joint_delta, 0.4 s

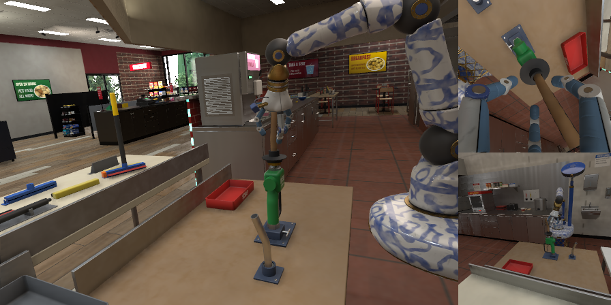R joints -22 10 -16 97 -15 68 73, 506 -10 360, 14 -28 -95, 46 -83 31, 63, tips 0 -40 147, 34 20 146, -34 20 147. Torso joints 511. Base. Camera 280 871 527, 40 -89 -24, -92 -39 -8

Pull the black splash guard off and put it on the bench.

R464604475422496567775501t500500500i500501500m500501500 B500500500
